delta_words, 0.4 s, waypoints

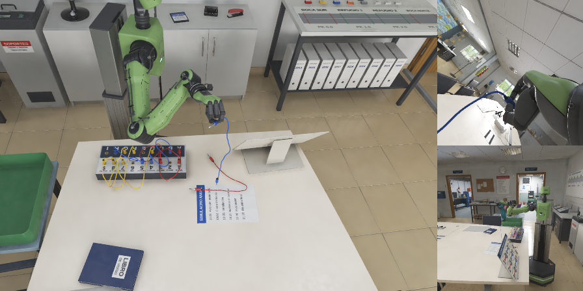R 65 821 770, 26 61 -75, 45 -76 -47, 3, tips 18 33 107, 19 58 107, 6 45 63, -10 44 56. Base. Camera 1358, 6 77 63, 100 -8 0

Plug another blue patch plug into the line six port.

R left 14 up 49 near 2 tipnear 5 tipright 4 close 3t501505498i501496498m500499501r500500500 B500500500
